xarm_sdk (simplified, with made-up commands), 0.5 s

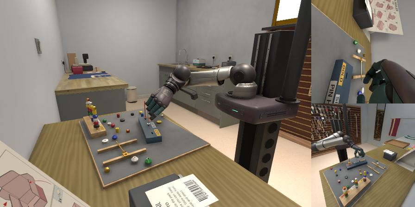R 551 71 82, 58 -20 -79, 44 89 10, 13, tips 18 27 107, 18 67 108, 7 43 74, -10 39 65, -21 39 59. Base. Camera 703 667 334, -27 -92 -30, -96 29 -2
arm.set_servo_cartesian([550.7, 70.6, 81.8, 172.8, 37.6, 149.3])
arm.set_gripper_position(114)
arm.move_thumb(17.6, 27.0, 106.5)
arm.move_index(17.7, 66.6, 108.0)
arm.move_middle(6.6, 43.3, 74.1)
arm.move_ring(-9.8, 39.3, 64.9)
arm.move_little(-21.1, 39.3, 58.9)
base.move(0.0, 0.0, 0.0)

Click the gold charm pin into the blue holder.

arm.set_servo_cartesian([590.0, 103.5, 68.4, 174.9, 20.1, 134.9])
arm.set_gripper_position(118)
arm.move_thumb(17.6, 26.8, 107.2)
arm.move_index(17.7, 66.7, 108.0)
arm.move_middle(6.6, 43.3, 74.2)
arm.move_ring(-9.8, 40.3, 65.5)
arm.move_little(-20.8, 39.3, 59.1)
base.move(-0.1, -0.1, 0.0)
